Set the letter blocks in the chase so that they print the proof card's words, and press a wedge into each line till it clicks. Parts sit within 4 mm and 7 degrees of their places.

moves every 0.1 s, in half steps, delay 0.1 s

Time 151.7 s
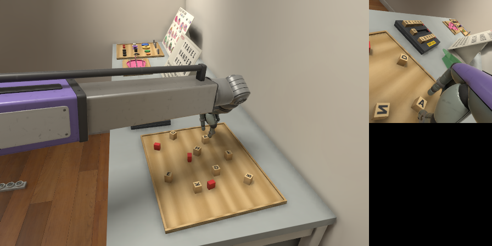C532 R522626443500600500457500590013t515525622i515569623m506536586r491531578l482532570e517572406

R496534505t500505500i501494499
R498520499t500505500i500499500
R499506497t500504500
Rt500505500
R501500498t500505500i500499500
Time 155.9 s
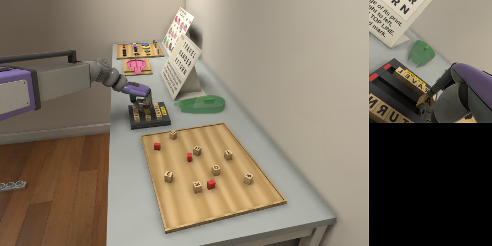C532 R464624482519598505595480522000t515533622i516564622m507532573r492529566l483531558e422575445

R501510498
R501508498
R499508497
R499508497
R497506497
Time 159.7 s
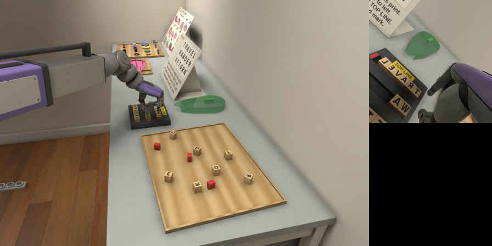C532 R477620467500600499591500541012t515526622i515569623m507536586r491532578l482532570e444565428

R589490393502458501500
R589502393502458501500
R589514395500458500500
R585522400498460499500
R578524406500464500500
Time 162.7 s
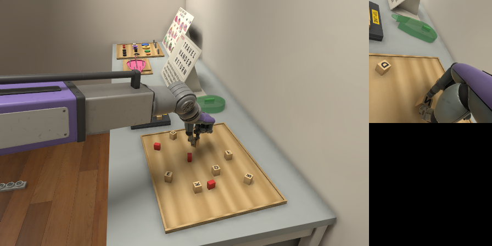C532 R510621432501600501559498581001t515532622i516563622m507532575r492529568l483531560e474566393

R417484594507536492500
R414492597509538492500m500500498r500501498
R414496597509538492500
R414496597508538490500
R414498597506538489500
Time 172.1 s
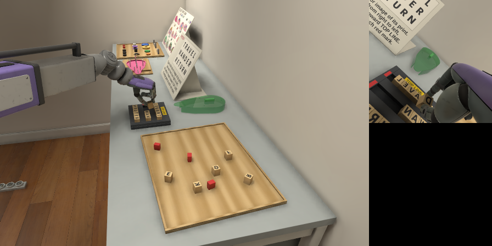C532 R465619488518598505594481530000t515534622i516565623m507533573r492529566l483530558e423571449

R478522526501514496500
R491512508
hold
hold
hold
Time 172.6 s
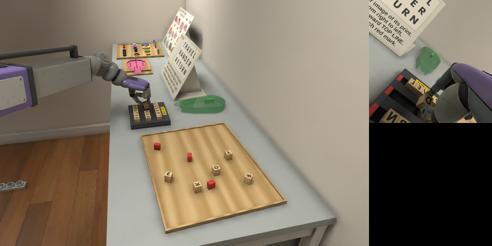C532 R462623491520598505595480524000t515534622i516565623m507533572r492529566l483530558e420574454

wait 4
R501498498
hold
hold
R501500498501502498500t502509498i500494499
R501504498
R501508498502502501500
R501510498502504501500
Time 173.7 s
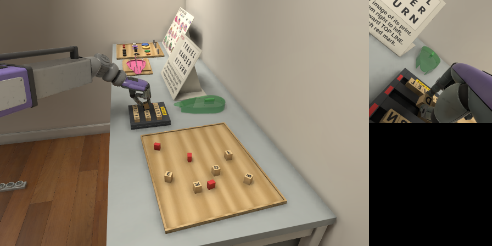C532 R462624491520598505595479523000t516534622i515565623m507533572r492529566l483530558e420575455

R501510498
R499508497500502500500
R499508497
R501508498
R501508498
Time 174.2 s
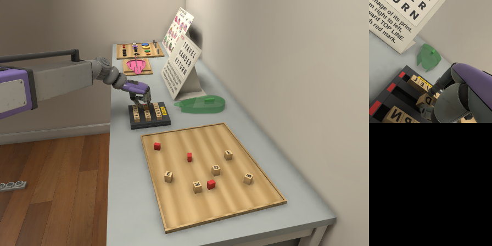C532 R462627491520598505595479521000t516534622i515565623m507533572r492529566l483530558e420578455

R499506497
R495502496
R495500496499500502500
R501500498498500512500
R506504500495500521500
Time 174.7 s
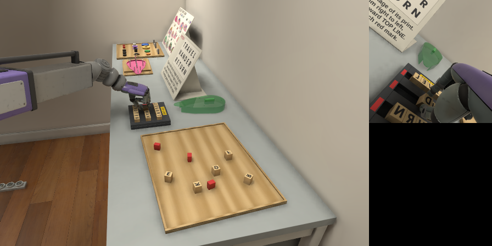C532 R461628491517598504596482521000t516534622i515565623m507533572r492529566l483530558e420578455

R511504499493500525500
R510504501496500524500
R508504496497500514500
R504502493
R503502492
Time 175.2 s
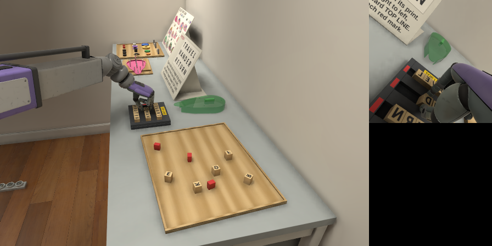C532 R463630491502600500598498522000t516534622i515565623m507533572r492529566l483530558e428575458

hold
hold
hold
Rt500505498i500497499r500500499
Rt500501500i500501500r500500501
Rt500499500r499500500
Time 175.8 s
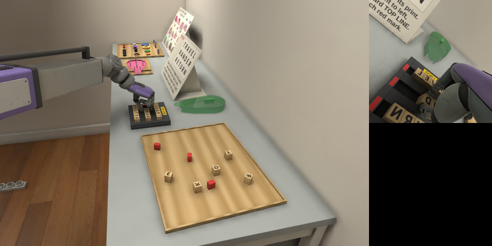C532 R463630491502600500598498522001t515533623i515565623m507533573r492529566l483530558e428576457

Ri500501500r500500499
Rt500499500i500501500r500500499
Rt500499500
Rt500495499i499505500m500500501r500500501l500500501
Rt500492499i500506500m500500506r500500503l499501504
R499498497i500504500m500501505r500500505l500500505
Rt500496500i500501500m500500507r500500505l500501509
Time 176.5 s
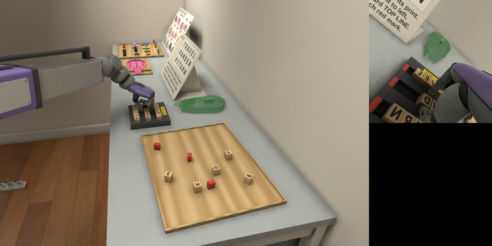C532 R463630491502600500598498522008t515528622i515570623m507533574r492529568l483531559e428576457

Rt500499500m500500506l500501507
Rm500501506r499501503
R499486496500502500500m500501503r499501503
R500464494500504500500m500501503l500501502
R507452475502516501500m500501502r500501502l500501502
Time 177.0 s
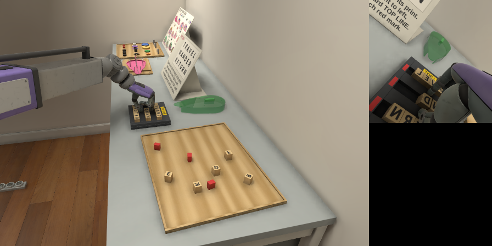C532 R463629490502600500598498521012t515525622i515571623m507534584r492530576l482532568e428573457

R517452444502536501500r500501502l500501502
R526464418500552500500m499501502
R528474406498560499500m499501502
R529482402497560501500m500501501l501500501
R530484398499562502500
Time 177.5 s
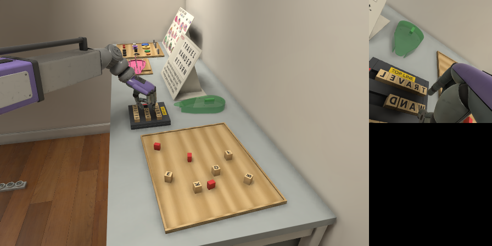C532 R468620473502600500599498483013t515525622i515571623m506535587r491531578l482533570e431566450

R530488398500562500500m500501500
R530492398498562499500
R530496398497562501500
R530498398497562501500
R530500398497562501500
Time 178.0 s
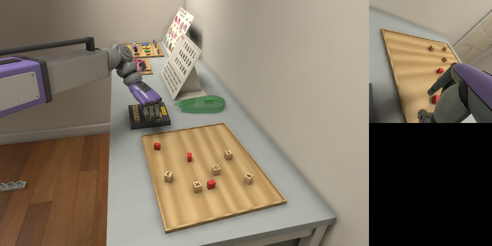C532 R476618448501600500575499434014t515525622i515571623m506536587r492531578l482532570e443564440

R530502398497564501500
R530506400499562502500
R530512398500562500500
R530514398498562499500
R530516400497562501500
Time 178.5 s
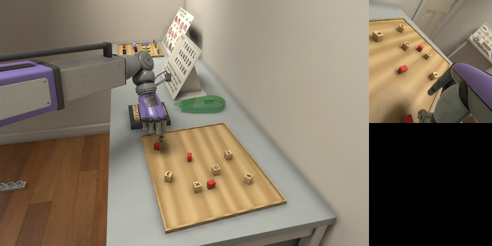C532 R483619425500600500534500406014t515525622i515571623m506536587r492531578l482532570e456565429

R529516402499560502500
R527518408499556502500
R525516422500546500500
R517512443500534500500
R510506463500522500500
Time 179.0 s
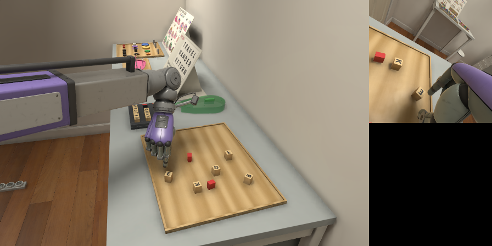C532 R491624400500600500482500402014t515525622i515571623m506536587r492531578l482532570e476570409

R504502482
hold
hold
hold
R498518493t500503500i500495500
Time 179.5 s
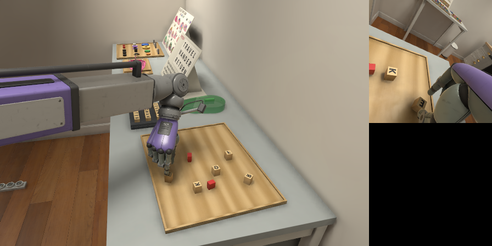C532 R492625397500600500475500403014t515525622i515571623m506536587r492531578l482532570e477570408

R497534490500502500500t500505500i501494499
R496534492i501494499
R498520495500500500500t500504500
R499508497t500504500i500501500
Ri499502501
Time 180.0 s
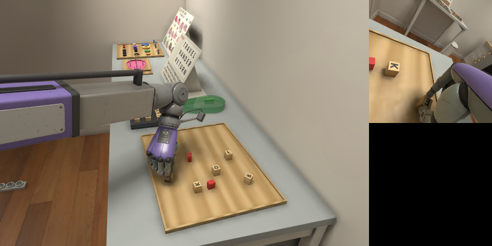C532 R492631396500600500475500403005t515530622i516564622m506537587r492531578l482532570e477576407

R501500498t499504500
Rt500505500
Rt500505500i501497500
Rt500500499i500499500
Rt500504498i501494499m500499499r500500498l500500499
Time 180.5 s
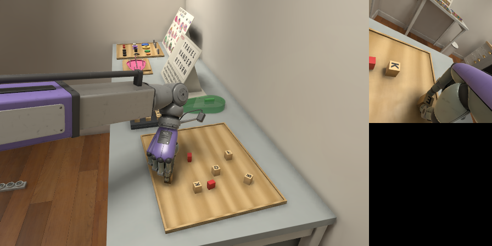C532 R492632396500600500475500403002t515534622i515566623m506537587r492531578l482532570e477576407

Rt501507497i501491498m500498496r500499496l501499496
Ri501492499
R499486497m500498496r500499496l502499496
R499462497m500498496r500499496l502500496
R495444515498490499500m501498496r500499496l501500496
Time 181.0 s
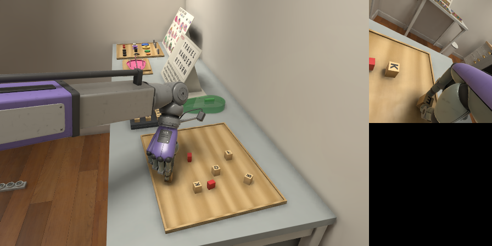C532 R492628396500600500475500403000t515534622i516565623m506534582r492530574l483531565e477573407

R487440544497472501500m501499496r500499496l501499496
R477452574496454501500m501499496r500499496l500500497
R470472595494442500500m500499496r500499496l500500497
R468486607494438498500
R467492609494438498500m500500497r500500497
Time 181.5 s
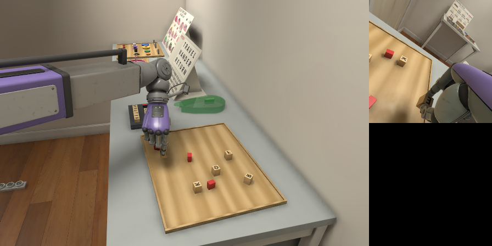C532 R486619415501600495515495401000t515534622i516564623m507532576r492528569l483531559e463566425

R465494609494436498500
R466496607495436496500
R466496607497436497500m500500498r500501498
R466498607498436495500
R466498607498436495500
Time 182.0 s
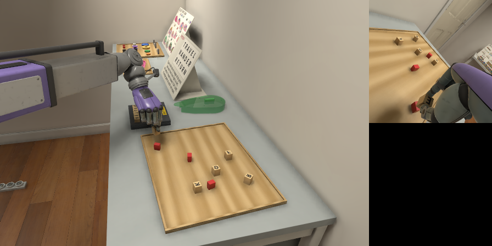C532 R478618441506599492561490421000t515534622i516564623m507532574r492529567l483531559e446567440

R466498607498436495500r500500497
R466500607500436494500
R466500605500438494500
R466500607502436494500
R466500607502436494500
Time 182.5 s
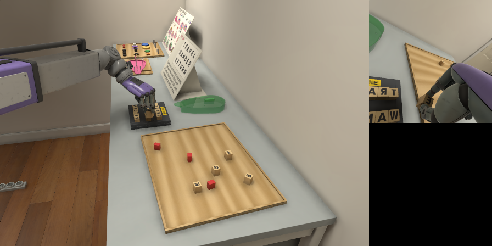C532 R468618472515599495595484472000t515534622i516564623m507532573r492529566l483531558e425569455

R468504601502438494500
R470506593503442492500
R475512578504450495500
R482520553505462498500
R490520530504476499500
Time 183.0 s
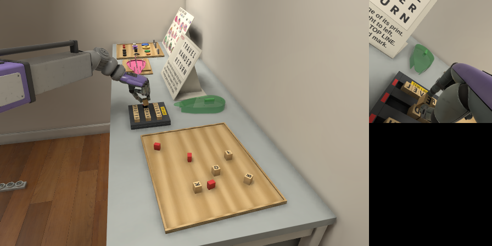C532 R461621495520598504596479518000t515534622i516564623m507532573r492529566l483531558e418573460

hold
R500502500
hold
hold
hold
R501502498
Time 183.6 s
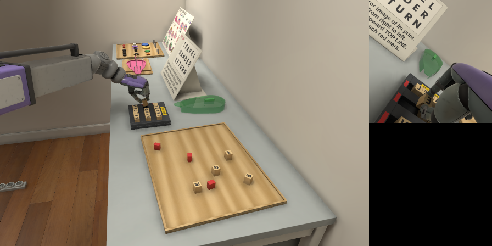C532 R460622496520598506595479522000t515534622i516564623m507532573r492529566l483531558e418574459

R501508498498500499500
R501510498
R501510496
R501508496499500497500
R501508498
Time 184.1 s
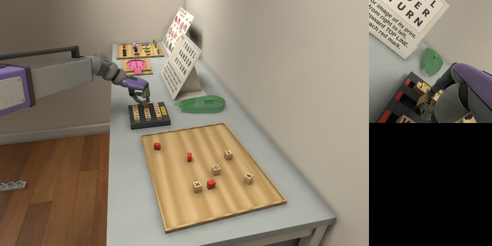C532 R461625496520598505595479522000t515534622i516564623m507532573r492529566l483531558e418577460

R501510498
R499510497
R499506497
R496504499
R495502496
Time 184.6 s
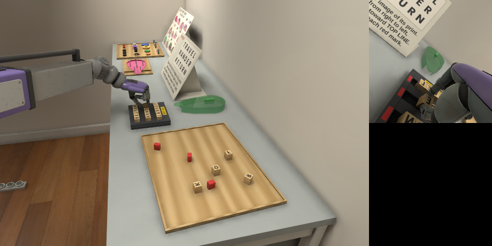C532 R461627496521598504595478522000t515534622i516564623m507532573r492529566l483531558e418579460

R495500496501500504500
R503500499497500514500
R508504501494500523500
R510506501493500525500
R509504499494500523500
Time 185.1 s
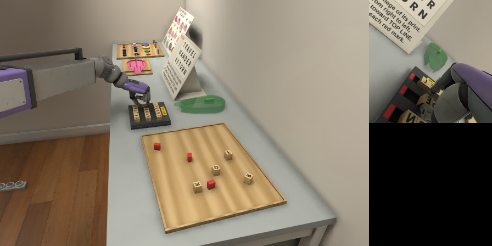C532 R461629496511599502597489522000t515534622i516564623m507532573r492529566l483531558e424577462

R506502494
R503502491
hold
R501500496
hold
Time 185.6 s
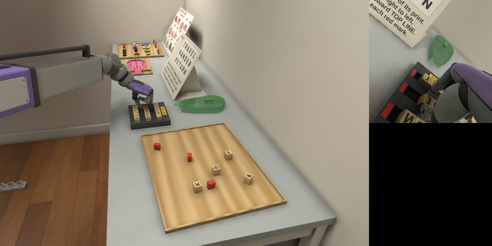C532 R461630496503600500597497522000t515534622i516564623m507532573r492529566l483531558e426576462

hold
Rt501506498i500495499
Rt500503499i500498499r500500499
Rt500499500i500501500r500500501l500500501
Rr499500500l499500500
Ri500501500r500500499l501500500
Rt500499500i500501500r500500499l501500500
Rt500498500i500502500l501500500
Rt500493500i500506500m500500502r500500502l500500502
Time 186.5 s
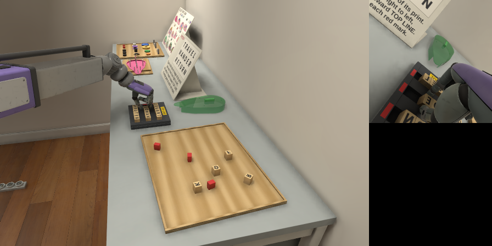C532 R462630496503600500597497522003t515532622i515566623m507532573r492529566l483531558e427576462

Ri500505500m500501503r499501506l499501504
Ri500503500m499503510r499501507l500501506
Rr499501506l500501506
R501480496m499502506r500501506l500501506
R505458491500502500500t500498500m500501503r500501503l500500503
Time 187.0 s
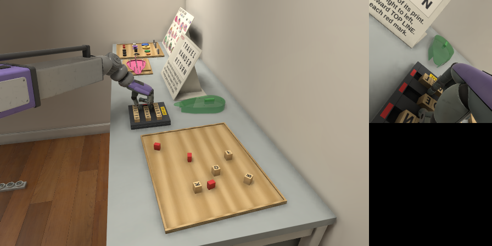C532 R462630496503600500597497522012t515526622i515571623m506535582r491530573l482532565e427575462

R526448467502510501500t500499500m500501503r500501503l500501502
R554454436502518501500l500500504
R577466410499522502500m500501502
R587474399499524502500m500500502r500500501l500500503
R591482396500526500500m500500502
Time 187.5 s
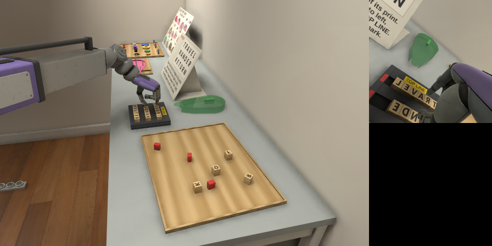C532 R474620482502600500600498510014t515525622i515571623m506536585r491531578l482532570e438566450

R589490395500526500500
R591494394498526499500
R591494394498526499500
R591496394500526500500
R591498394500526500500
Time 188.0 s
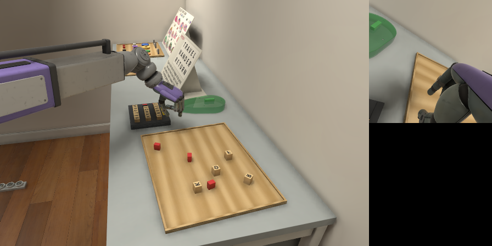C532 R495618458501600500599499489014t515525622i515571623m506536587r491531578l482532570e454565436

R589500395498526499500
R591502396498526499500
R591504394500526500500
R591508394500526500500
R589512395500524500500
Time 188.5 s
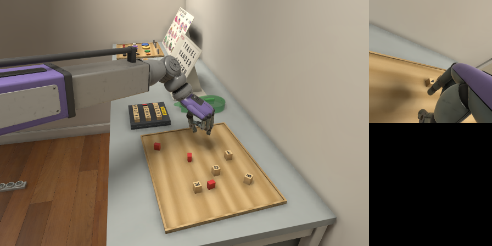C532 R522619428500600500593500464014t515525622i515571623m506536587r491531578l482532570e480565415

R591514396498524499500
R587516401499524497500
R580518407501524498500
R564516425501520498500
R547514442500514500500
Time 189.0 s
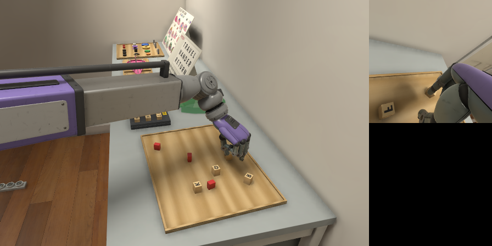C532 R544623403500600500584500445014t515525622i515571623m506536587r491531578l482532570e500570399

R526508467498508499500
hold
hold
R498498499
hold
